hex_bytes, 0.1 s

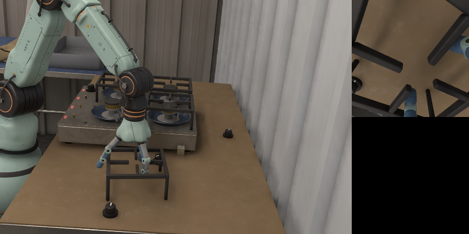R -83 593 1081, 0 100 1, 99 0 13, 118, tips 0 -93 142, 47 28 146, -47 27 146. Base. Camera 659, 3 37 93, 100 -7 0

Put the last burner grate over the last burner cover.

8037F381F8008008002B3800800800800800800800800800800800800
